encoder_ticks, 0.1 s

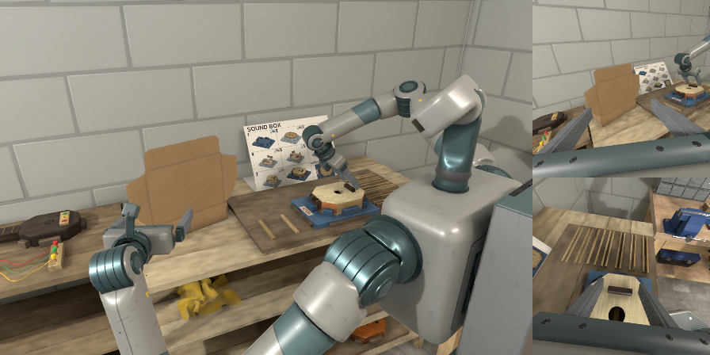R joints 115 30 -125 100 -82 105 165, 576 -333 127, -16 -62 -77, -97 24 0, 76. L joints 13 45 44 124 -82 81 -14, 511 435 288, 77 -61 -17, -62 -79 3, 128. Torso joints 613. Base. Camera -262 704 737, 72 -55 -41, -61 -79 -2
3355,2384,628,3185,1119,3237,3923,76,2193,2561,2548,3456,1114,2973,1888,128,613,0,0,2048

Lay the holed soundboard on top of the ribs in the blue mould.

3401,2367,637,3214,1144,3257,3909,76,2192,2560,2549,3456,1114,2974,1887,128,614,0,0,2048
